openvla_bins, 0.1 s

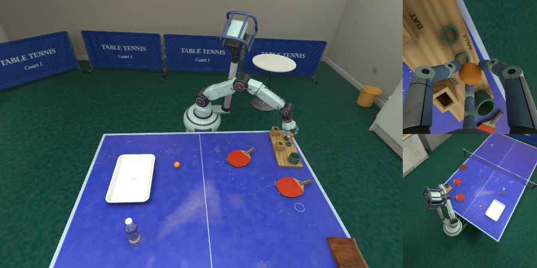R 664 7 1668, 37 69 63, 54 40 -75, 34, tips 0 -25 146, 22 12 147, -22 12 146. Base. Camera 1178, 3 -76 -65

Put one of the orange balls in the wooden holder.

130 134 132 128 128 128 35 128 128 128 128 128 128 128 128 128 128 128 128
